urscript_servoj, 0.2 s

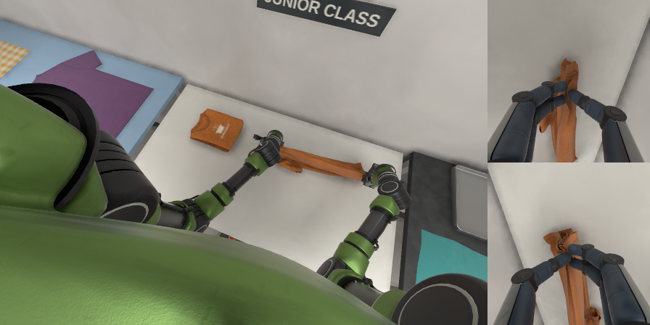R joints 22 0 92 33 -38 141, 577 -360 100, 35 1 -94, -94 -1 -35, 0, tips 0 -6 141, 12 7 144, -12 6 144. L joints -25 -2 93 -35 -40 -138, 563 67 101, 35 1 -94, 94 1 35, 0, tips 0 7 141, 12 -9 144, -12 -9 144. Torso joints 748. Base. Camera 89 22 930, 38 16 -91, 38 -93 0
servoj([0.3828, -0.0065, 1.6038, 0.5774, -0.6633, 2.4682]) # right
rq_move(255) # right
set_thumb([0.000, -0.006, 0.141]) # right
set_index([0.012, 0.007, 0.144]) # right
set_middle([-0.012, 0.006, 0.144]) # right
servoj([-0.4296, -0.0266, 1.6270, -0.6184, -0.6894, -2.4137]) # left
rq_move(255) # left
set_thumb([0.000, 0.007, 0.141]) # left
set_index([0.012, -0.009, 0.144]) # left
set_middle([-0.012, -0.009, 0.144]) # left
set_torso([0.748])
set_base([0.000, 0.000, 0.0000])

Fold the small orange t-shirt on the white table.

servoj([0.4023, -0.0474, 1.5862, 0.6953, -0.5908, 2.3463]) # right
set_thumb([0.000, 0.012, 0.130]) # right
set_index([0.012, -0.009, 0.136]) # right
set_middle([-0.012, -0.009, 0.136]) # right
servoj([-0.4509, -0.0653, 1.6073, -0.7357, -0.6268, -2.2876]) # left
set_thumb([0.000, -0.014, 0.129]) # left
set_index([0.012, 0.011, 0.135]) # left
set_middle([-0.012, 0.009, 0.136]) # left
set_base([0.000, 0.000, 0.0004])
